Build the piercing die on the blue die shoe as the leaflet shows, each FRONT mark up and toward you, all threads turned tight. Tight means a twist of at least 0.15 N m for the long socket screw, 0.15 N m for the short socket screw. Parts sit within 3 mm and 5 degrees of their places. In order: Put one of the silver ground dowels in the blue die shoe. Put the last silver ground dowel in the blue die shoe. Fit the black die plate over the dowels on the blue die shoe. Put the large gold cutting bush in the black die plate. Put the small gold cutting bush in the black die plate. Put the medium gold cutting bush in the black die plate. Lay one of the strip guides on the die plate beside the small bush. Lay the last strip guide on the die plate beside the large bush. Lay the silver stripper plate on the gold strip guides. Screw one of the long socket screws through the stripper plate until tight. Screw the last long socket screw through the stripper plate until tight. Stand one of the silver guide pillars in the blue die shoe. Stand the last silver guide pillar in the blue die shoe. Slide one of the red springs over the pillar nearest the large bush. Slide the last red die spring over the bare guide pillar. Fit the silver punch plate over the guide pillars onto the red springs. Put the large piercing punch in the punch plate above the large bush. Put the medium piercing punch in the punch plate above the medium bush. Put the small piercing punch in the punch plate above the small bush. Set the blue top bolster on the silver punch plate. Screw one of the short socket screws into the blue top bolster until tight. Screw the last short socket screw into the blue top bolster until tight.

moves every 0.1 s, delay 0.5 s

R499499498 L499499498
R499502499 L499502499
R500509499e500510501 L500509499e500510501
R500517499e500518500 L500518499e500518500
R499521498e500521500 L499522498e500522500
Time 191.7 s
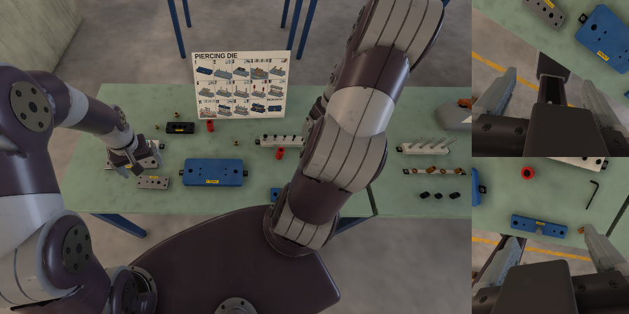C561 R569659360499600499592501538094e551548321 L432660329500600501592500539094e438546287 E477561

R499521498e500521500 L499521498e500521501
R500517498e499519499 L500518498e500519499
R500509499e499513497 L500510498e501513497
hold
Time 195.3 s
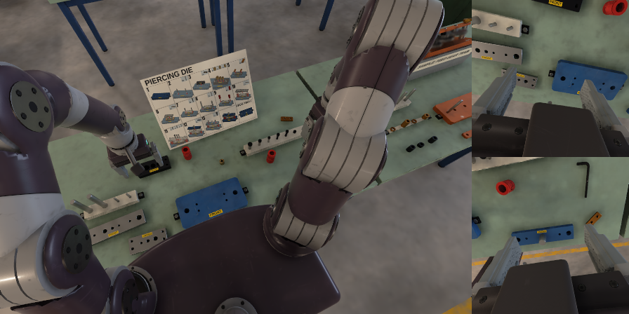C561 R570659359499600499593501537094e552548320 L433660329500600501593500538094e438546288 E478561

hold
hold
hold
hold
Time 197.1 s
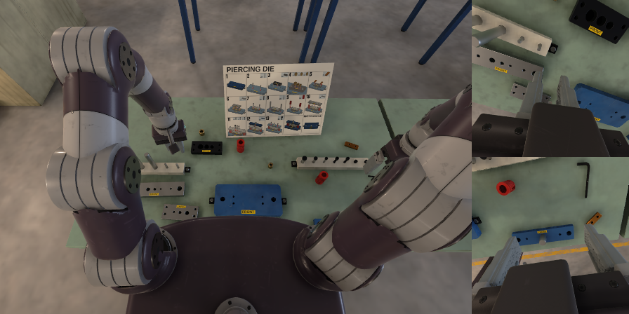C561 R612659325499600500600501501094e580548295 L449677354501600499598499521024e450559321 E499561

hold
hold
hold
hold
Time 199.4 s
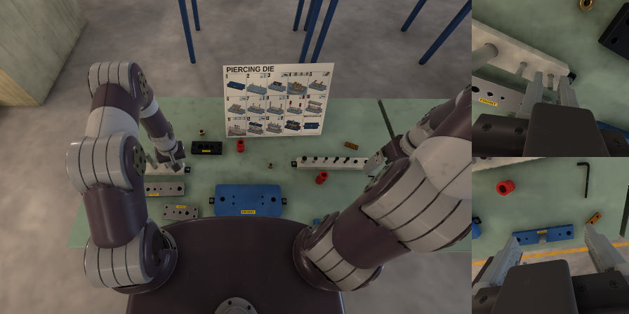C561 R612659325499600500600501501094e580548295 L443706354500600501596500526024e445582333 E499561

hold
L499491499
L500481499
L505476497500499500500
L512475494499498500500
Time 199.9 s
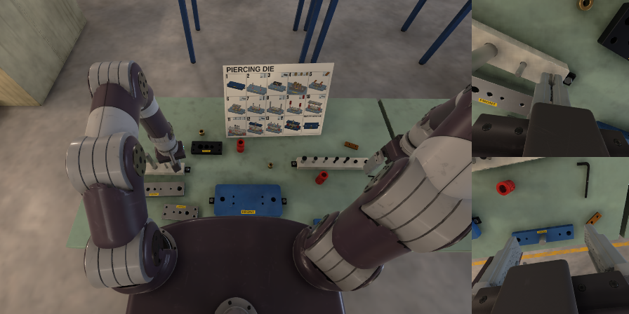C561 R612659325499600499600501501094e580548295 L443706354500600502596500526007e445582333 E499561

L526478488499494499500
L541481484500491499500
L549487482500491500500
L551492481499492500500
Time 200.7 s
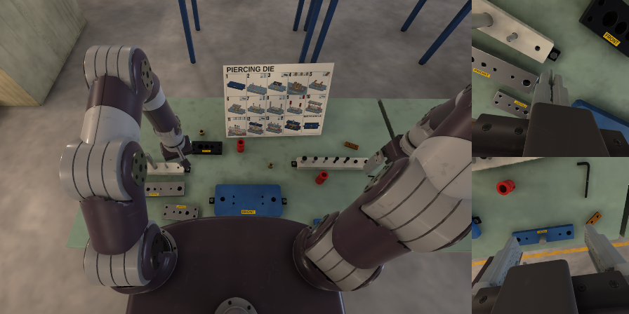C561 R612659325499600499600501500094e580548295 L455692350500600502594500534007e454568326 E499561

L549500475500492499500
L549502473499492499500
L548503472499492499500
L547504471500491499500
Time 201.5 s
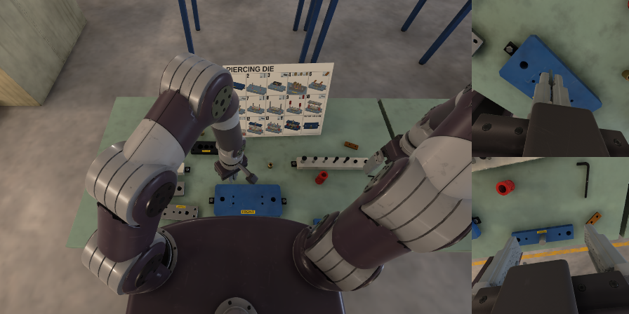C561 R612659325499600499600501500094e580548295 L500689331499600501582500557007e488566313 E499561

L508509496500498499500
hold
hold
hold
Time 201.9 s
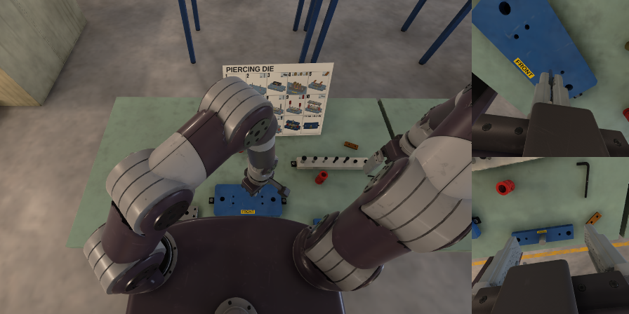C561 R611659325499600499600501501094e580548295 L520692320499600500573500568007e502570304 E499561

L501507496
L502514495501500500500
L500512497
L499508498
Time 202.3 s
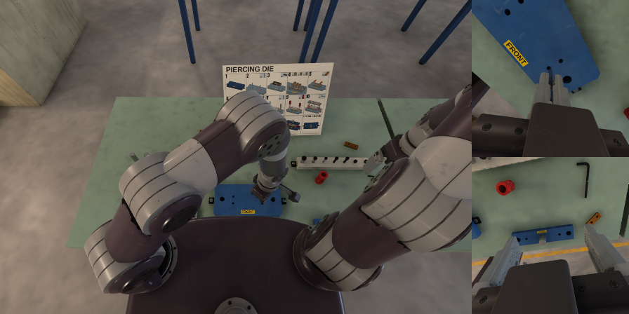C561 R611659325499600499600501501094e579548295 L526696317500600500571500571007e506574303 E499561

L499504499
L499501499500500499500
hold
hold
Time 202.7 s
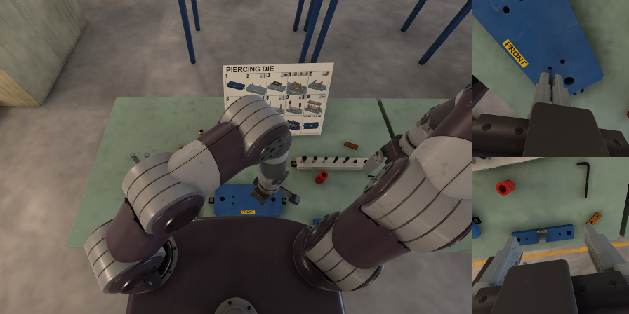C561 R611659325499600500600501500094e580548295 L526699316500600500571500571007e508576303 E499561

L499504499
L499508499
hold
hold
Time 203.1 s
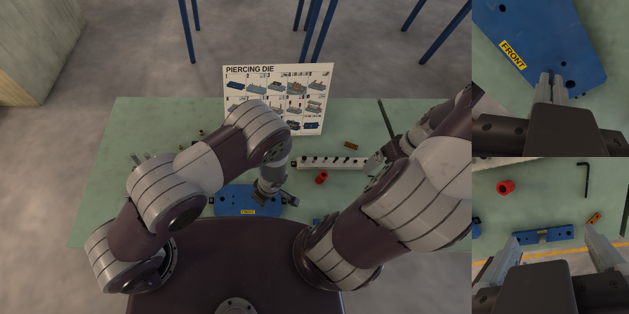C561 R611659325499600499600501501094e580548295 L526702316500600501571499571007e508578303 E499561

L499500499500500500510
L499500499500500500508
hold
hold
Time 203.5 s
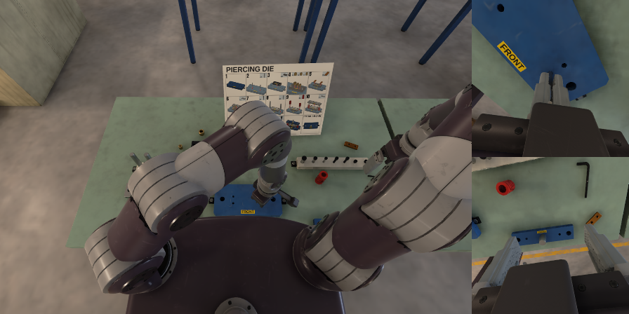C561 R611659325499600500600501500094e580548295 L526704316500600501571500571007e509580304 E499561

hold
hold
L499490500
L498480500501501500500
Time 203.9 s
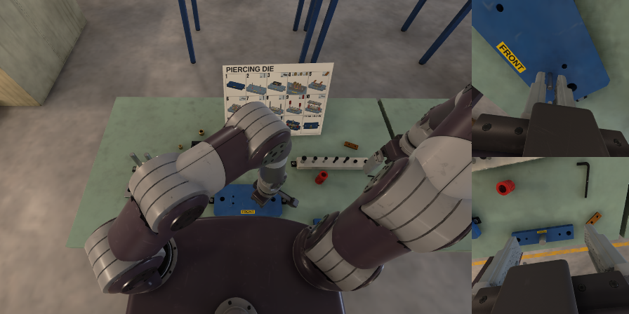C561 R611659325499600499600501501094e580548295 L526704316500600500571500571015e509580304 E499561

L488476504500508500500
L476476510500517500509
L464481518500524500500
L455487524499529501500
L450491528499531501500
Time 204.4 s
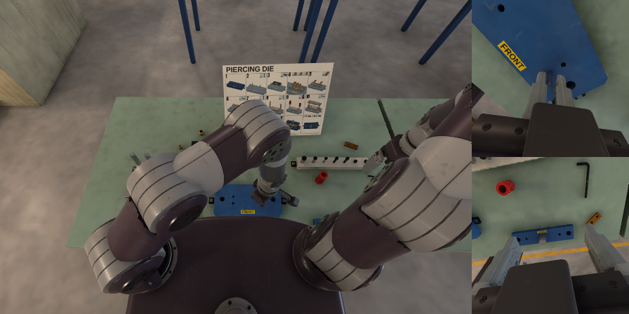C561 R611659325499600499600501501094e580548295 L526701316500600501571499571015e508579304 E499561

L449494529500530500500
L448496528500528500500
L447498526500527501500
L445499523501526501500
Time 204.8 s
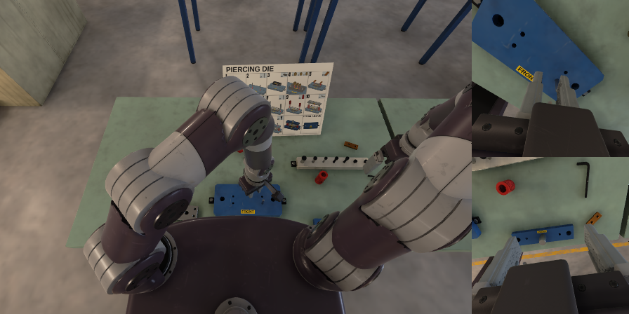C561 R611659325499600500600501501094e580548296 L514692323501600501588499548024e500569306 E499561

L444499520501526501500
L444500517500526501500
L443502514500527501500
L441503512501528501500
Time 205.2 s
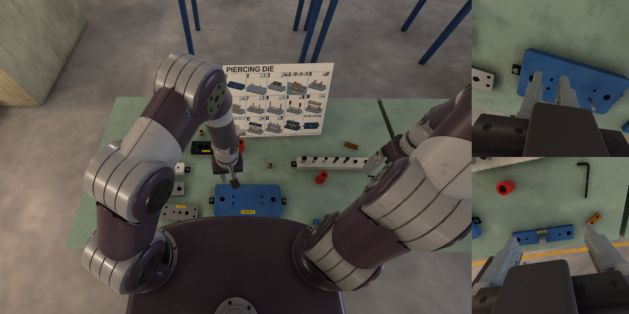C561 R611659325499600499600501501094e580548295 L492690335501600500600499505024e483566316 E499561

L442504511501528501500
L443506513500530501500
L446508515500531501500
L457510513501526501500
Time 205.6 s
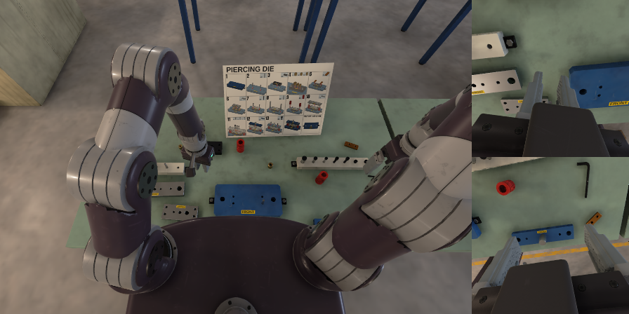C561 R612659325499600500600501501094e580548295 L468690344501600500594499465024e466566323 E499561

L470510510501519501500
L484506505501511501500
hold
hold
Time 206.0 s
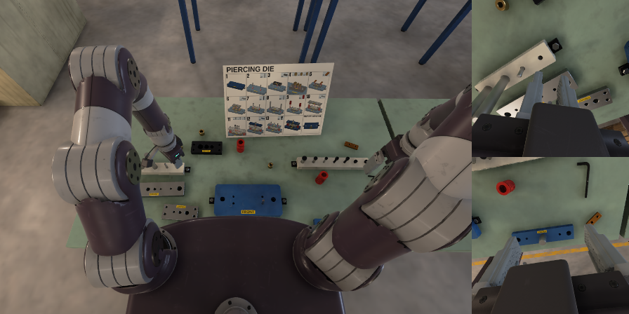C561 R612659325499600500600501501094e580548295 L443692351501600500569499428024e447569326 E499561

L500500499500500501500
hold
hold
L500509500
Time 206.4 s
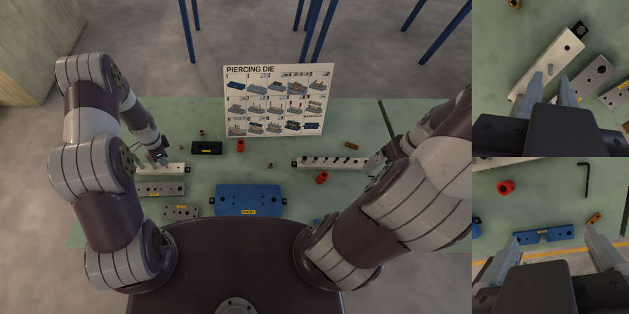C561 R612659325499600499600501501094e581548295 L433696354501600500549500413024e438574328 E499561

L500519499501499500500
L499522499
L499518499
L500510499
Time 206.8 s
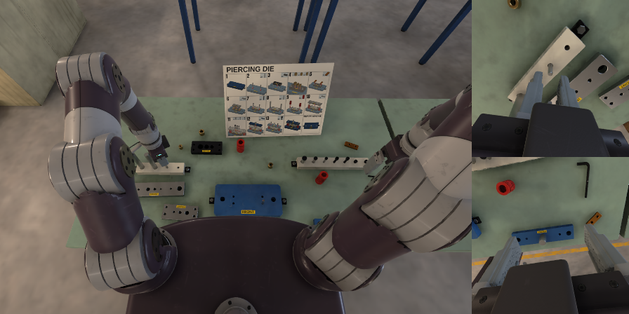C561 R612659325499600499600501500094e580548295 L432696354500600500549500413024e438574328 E499561

L500503499
hold
L499499499500500500476
hold
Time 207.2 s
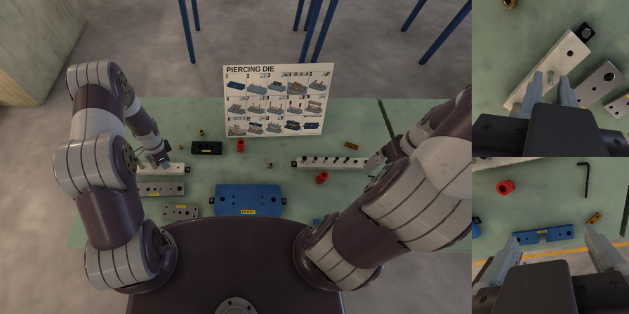C561 R612659325499600500600501501094e580548295 L432704354500600501550501413024e437580330 E499561

hold
hold
hold
hold
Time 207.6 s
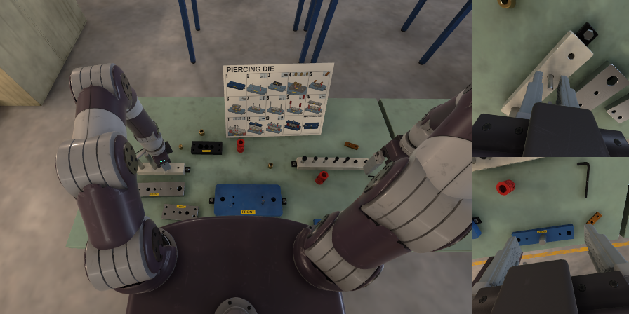C561 R612659325499600500600501500094e580548295 L433706354500600501550501413024e437583331 E499561

L500490499
L501480499
L506475496
L513474491
L528478483
Re500501500 L542484477e529479494
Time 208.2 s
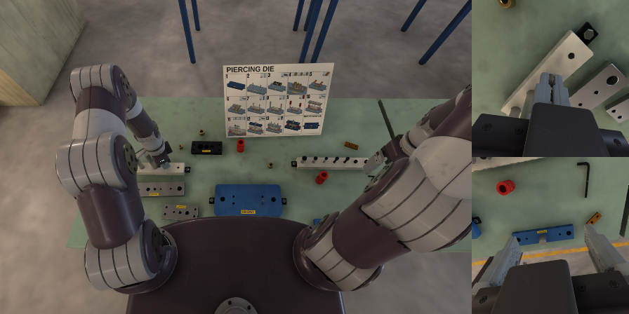C561 R612659325499600499600501501094e580548295 L432706354500600501550501413007e437583331 E499561

L549489474
L550493475
L553497478
L554499482
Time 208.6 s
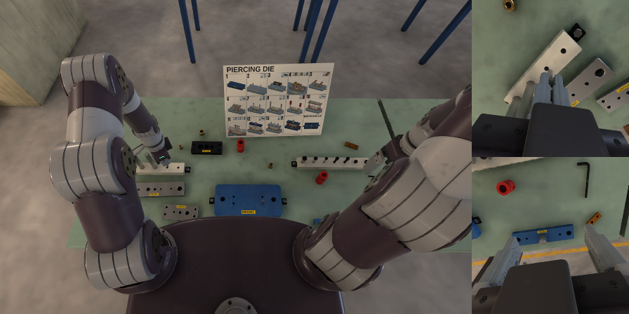C561 R612659325499600499600501500094e580548295 L436696353500600501550501413007e440573328 E499561

L555500484
L554502483
L553504480
L551505476
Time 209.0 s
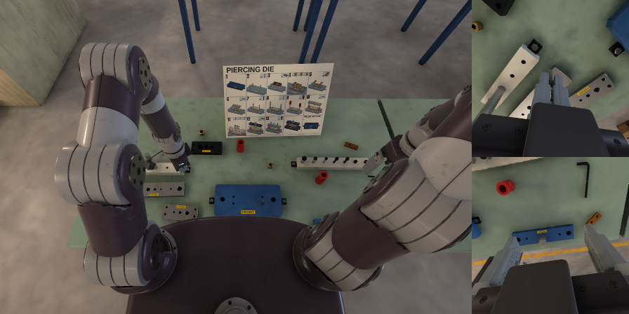C561 R612660325499600499600501500094e580548295 L459691341499600501550501413007e459566324 E499561

L541507469
L528509463
L514512468
Re500499500 L503513479e509513489
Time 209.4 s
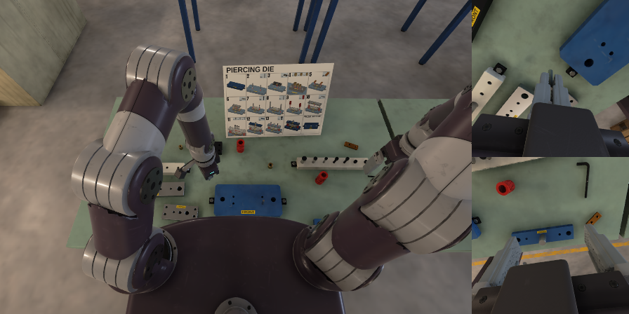C561 R612660325499600499600501500094e580548295 L480691335500600501550501413007e474566320 E499561

L500508490e502509492
Le499502496
hold
hold
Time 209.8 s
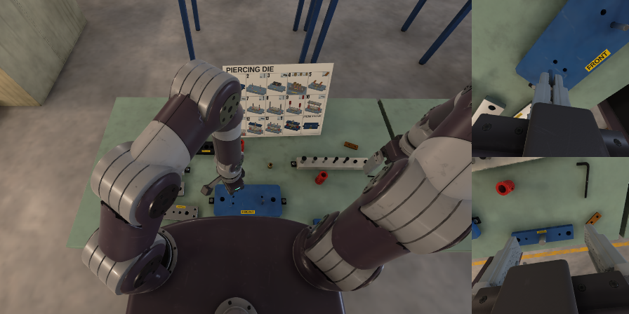C561 R611660325499600499600501500094e580548295 L498695322500600501550500413007e490569313 E499561

Re501499500 L499505499e499506499
L499510500
L499509500
L499506499
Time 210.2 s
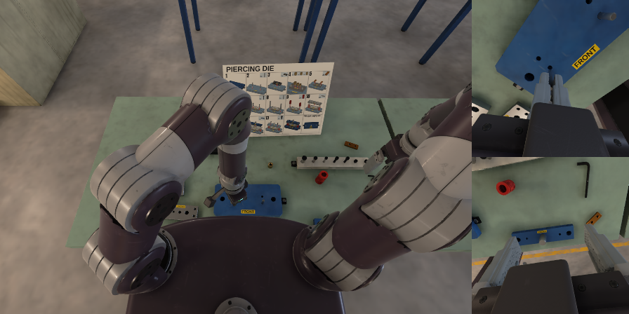C561 R611659325499600499600501501094e580547295 L499697317500600501550500413007e493571310 E499561

hold
hold
hold
Re500499500 L499504499e494506493
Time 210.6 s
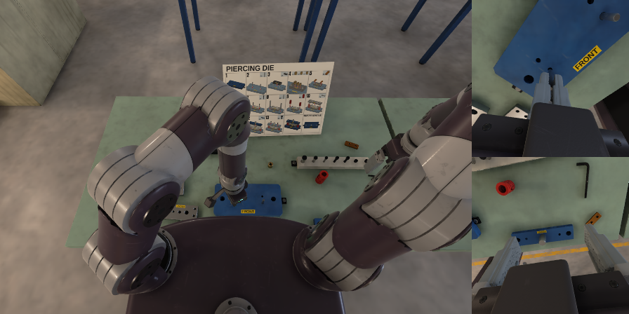C561 R611658325499600500600501500094e580547295 L499700317500600500550500413007e493573310 E499561

Re501499500 L499508499e494510494
L499505499
hold
hold
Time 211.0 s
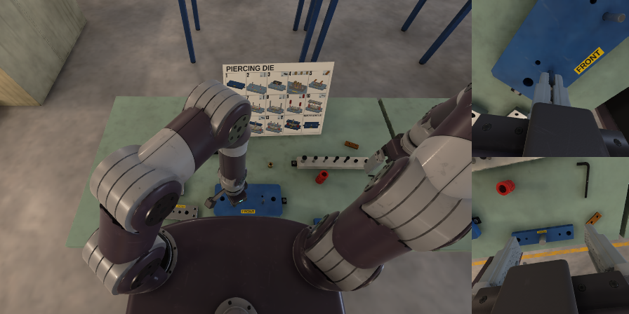C561 R611658325499600500600501501094e580547295 L499701317500600501550500413007e493575310 E499561

L499500499499500500510
L499500499499500500508
L499500499
hold
